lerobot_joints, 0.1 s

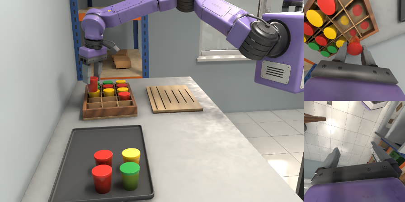R joints 169 -20 -41 109 50 -91 -19, 383 -398 301, 0 0 -100, 0 100 0, 94. L joints 123 14 -62 71 75 -76 -27, 476 652 135, 16 7 -99, -41 91 0, 44. Torso joints 674. Base. Camera -525 1014 425, 79 -50 -35, -53 -85 -1
{"right_j1.pos": 169.3, "right_j2.pos": -19.7, "right_j3.pos": -41.5, "right_j4.pos": 109.3, "right_j5.pos": 49.6, "right_j6.pos": -91.5, "right_j7.pos": -18.9, "right_grip.pos": 100, "left_j1.pos": 122.8, "left_j2.pos": 13.9, "left_j3.pos": -61.7, "left_j4.pos": 71.2, "left_j5.pos": 74.8, "left_j6.pos": -76.2, "left_j7.pos": -26.7, "left_grip.pos": 46, "t1.pos": 674.4, "forward.pos": 0.0, "left.pos": 0.0, "turn_left.pos": 0.0}

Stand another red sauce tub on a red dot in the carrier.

{"right_j1.pos": 169.4, "right_j2.pos": -19.7, "right_j3.pos": -41.5, "right_j4.pos": 109.3, "right_j5.pos": 49.6, "right_j6.pos": -91.5, "right_j7.pos": -18.9, "right_grip.pos": 100, "left_j1.pos": 121.3, "left_j2.pos": 13.9, "left_j3.pos": -60.1, "left_j4.pos": 70.6, "left_j5.pos": 75.0, "left_j6.pos": -74.7, "left_j7.pos": -27.3, "left_grip.pos": 44, "t1.pos": 674.4, "forward.pos": 0.2, "left.pos": 0.0, "turn_left.pos": 0.0}
